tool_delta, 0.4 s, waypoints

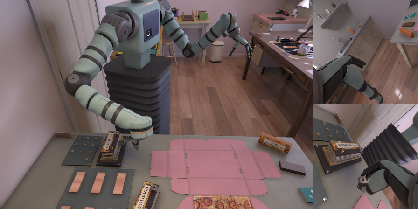R -103 609 586, 1 100 -1, -28 1 96, 16, tips 13 25 104, 20 54 105, 5 53 104. L 457 403 1060, 0 100 0, -92 0 40, 81, tips 13 10 103, 18 -89 104, 3 -90 105. Base. Camera 1519, -1 57 82, 100 3 0

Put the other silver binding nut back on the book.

R551518483499499413485t501509498i500495499m500497499 L500500500 B500500500
